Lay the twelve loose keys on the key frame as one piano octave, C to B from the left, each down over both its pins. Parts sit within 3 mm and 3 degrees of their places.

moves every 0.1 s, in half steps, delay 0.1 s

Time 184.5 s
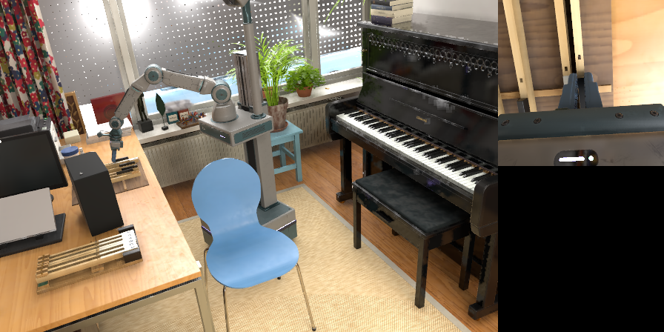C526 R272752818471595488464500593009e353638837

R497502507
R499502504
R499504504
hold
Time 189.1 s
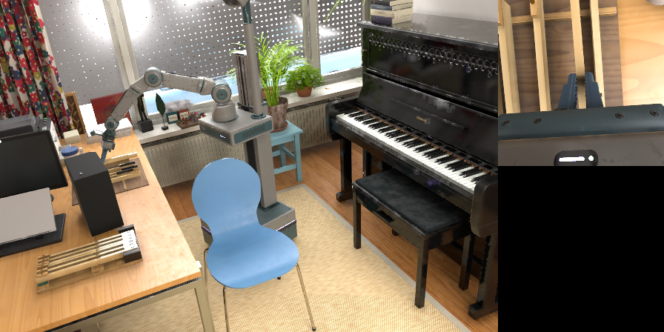C526 R260746807457589483464500593011e352640834

R500498500
hold
hold
R504490500
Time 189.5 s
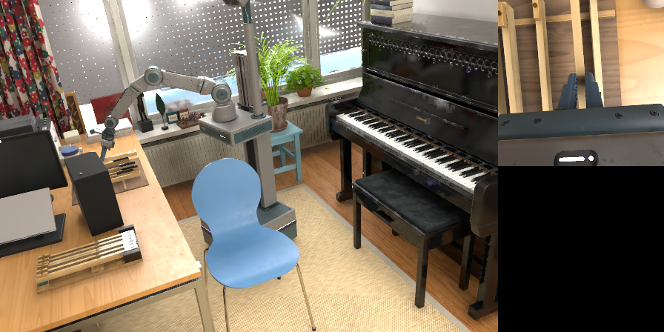C526 R260745807457589483463500593011e353639834

R511478498
R529462492
R548452482500498500500
R568444466
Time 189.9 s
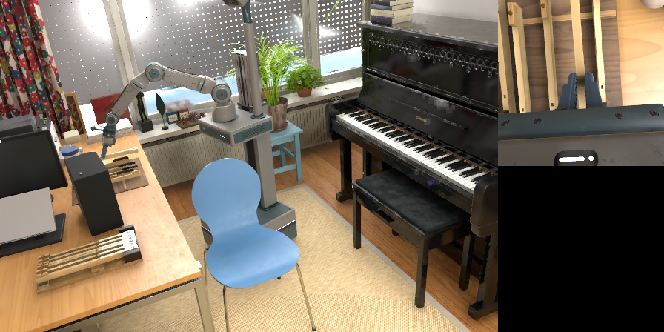C526 R264738805457589483463500593011e355634833

R586444454500496500500
R599452443500494500500
R603460438501490498500
R603466436501486498500
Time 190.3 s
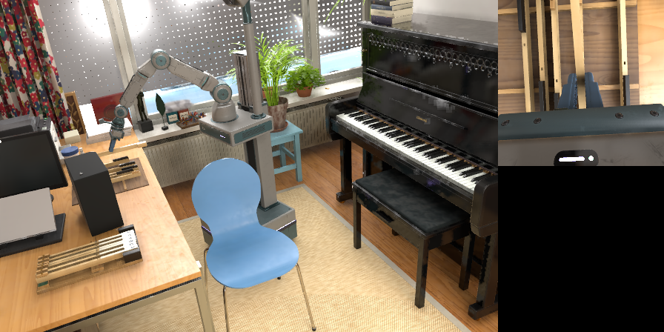C526 R283727795457588481460500592011e367617829

R604472435501482498500
R607478433501478498500
R606484429500474500500
R606490425500472500500
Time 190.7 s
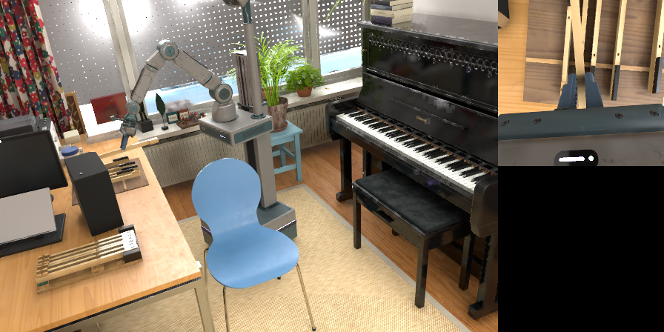C526 R306720780461589476447500585011e381605824

R602492423501474498500
R598492417501480498500
R595492414500484500500
R593494411
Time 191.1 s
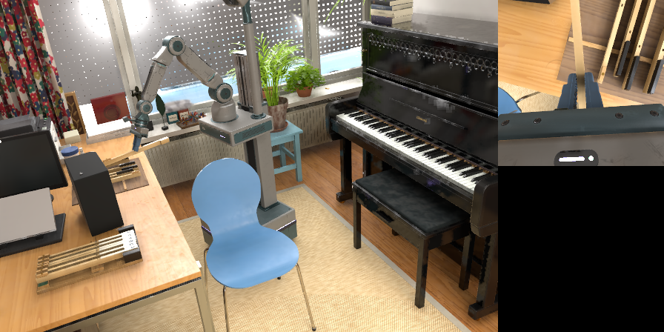C526 R328718763466589469433500574011e391600819

R589492412
R588494409501504498500
R584498408500510500500
R582502409500516500500
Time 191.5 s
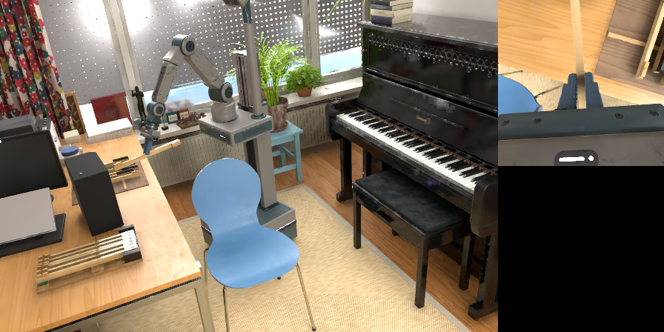C526 R347716743466589470433500574011e406599805

R579504410500520500500e611526420
R579512410500524500500
R580520408500526500500
R579530410499528502500
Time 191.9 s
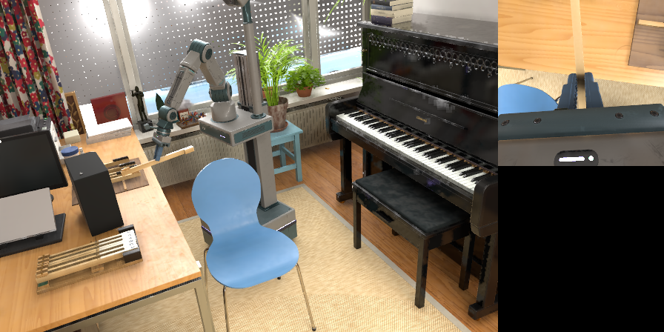C526 R364718724462589476446500584011e429605787

R576538411499528502500
R575546411500526500500
R570550411500522500500
R564554411499516502500
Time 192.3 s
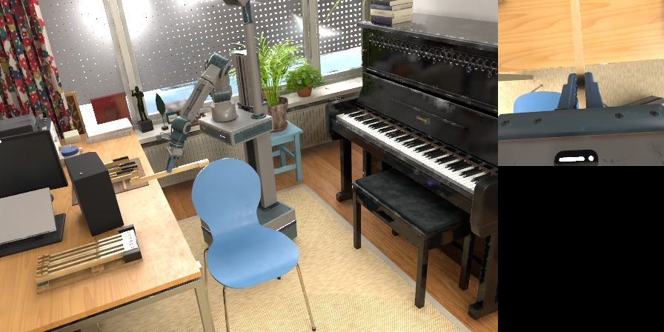C526 R380726704457589484464499593011e449622772

R557556412497510501500
R543552420498504499500
R532542433
R522528453
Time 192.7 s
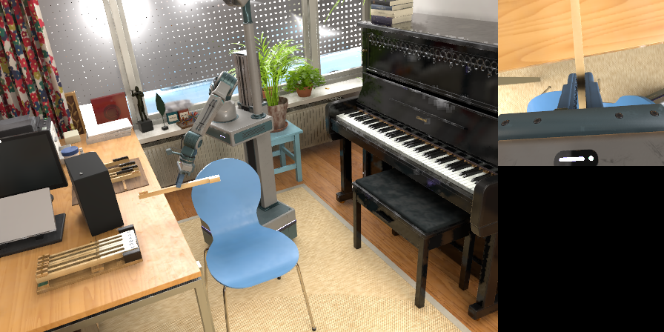C526 R392737686456589487471499596011e456642762

R513518471
R505508487
R500504496
hold
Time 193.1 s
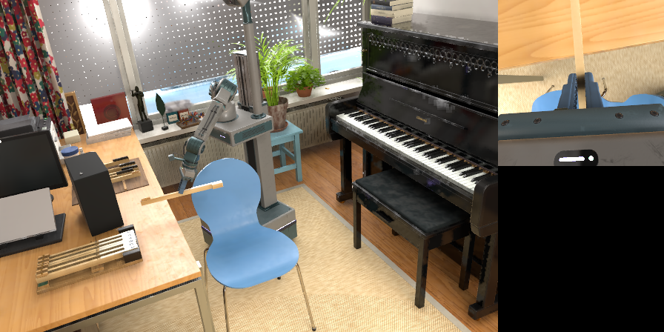C526 R394740681456589486470500595011e455650760

hold
R502502501
B504500500
B511500500
R498502499 B519500501
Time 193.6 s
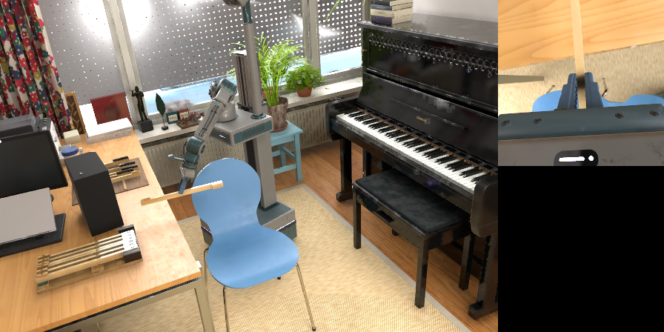C526 R394740680456589486470500595011e455650759

B527500502
B536500503
B543500503
B549500503
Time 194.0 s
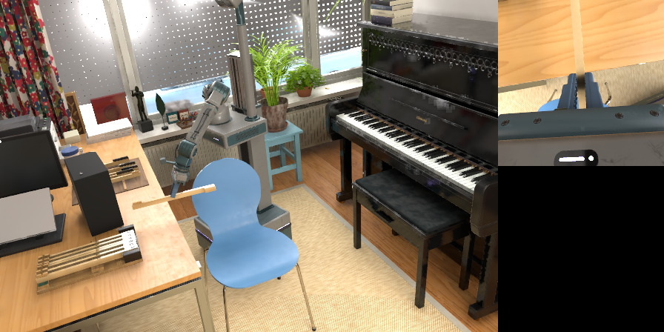C526 R385740672456589486470500595011e446650752

B555500504
B560500505
B564500505
B567501506
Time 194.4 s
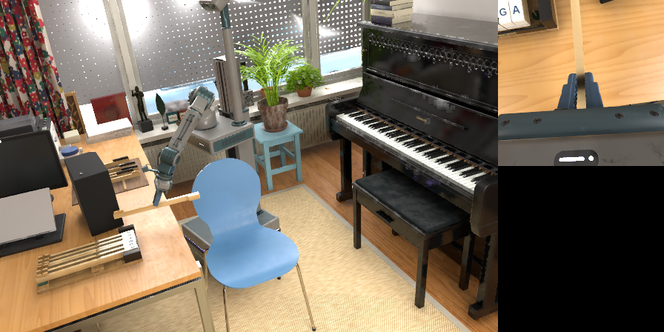C526 R367740656456589486469500595011e429650738

B569501506
B571501504
B571500503
B570500504
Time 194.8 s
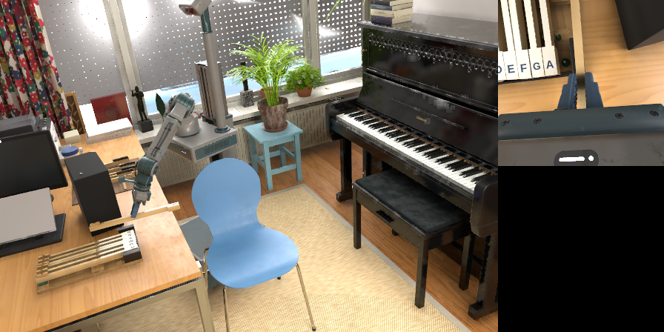C526 R347740636457589485467500594011e407650719

B568500505
B565500505
B561500505
B556500504
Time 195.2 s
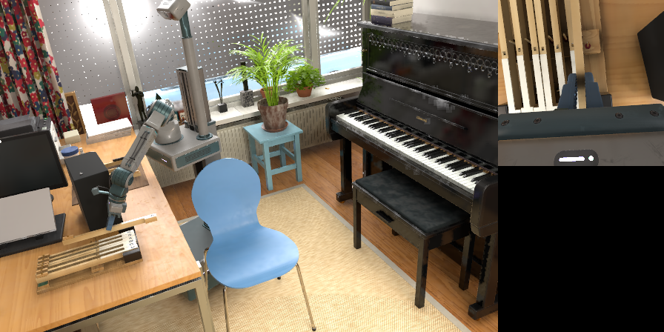C526 R326741617457589484466500594011e386650701

B551500504
B545500504
B537500503
B529500502
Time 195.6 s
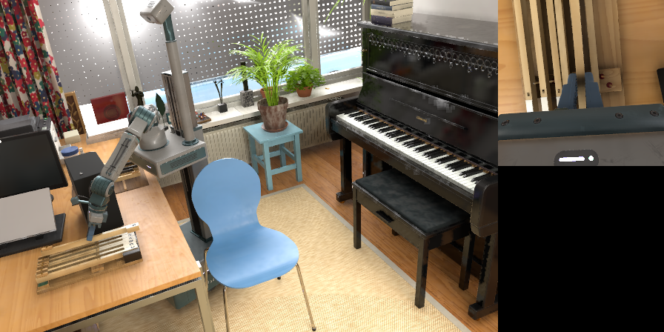C526 R312741602457589484465500594011e369650686

B522500501
B514500501
hold
hold
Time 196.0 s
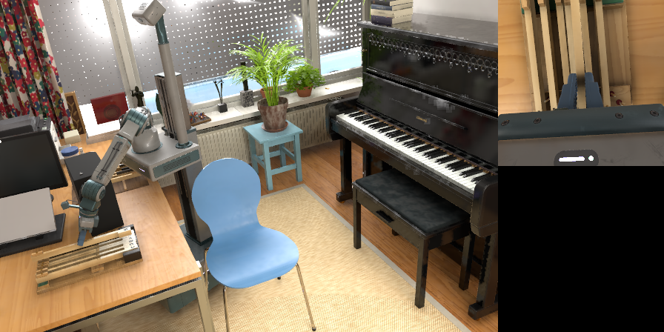C526 R306741597457589484464500593011e362650680

hold
hold
hold
hold
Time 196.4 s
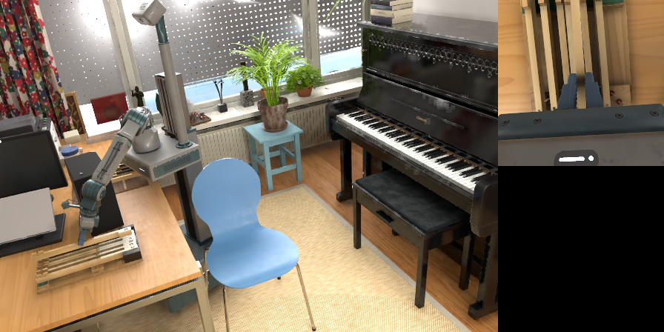C526 R307740597457589484464500593011e362650680

R498502510
R495502519
R490500537
R485502550
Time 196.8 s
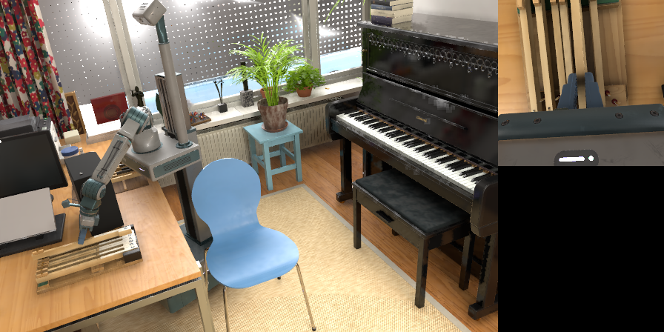C526 R306741600457589484464500593011e363648680

R485504556500498500500
R486506554
R491510541
R495512524
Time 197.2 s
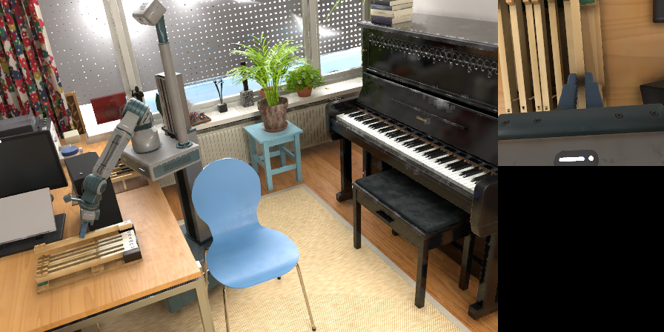C526 R303741612457589483464500593011e365640684

R498508510
hold
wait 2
R500504500
R498508499
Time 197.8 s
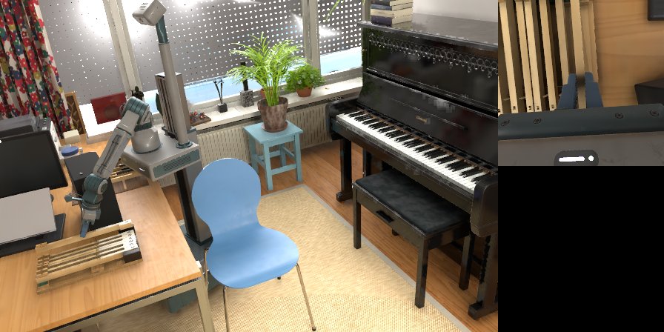C526 R302742614457589483464500593011e365639684

R498512499500498500500
R498512499
R500512500
R500512500
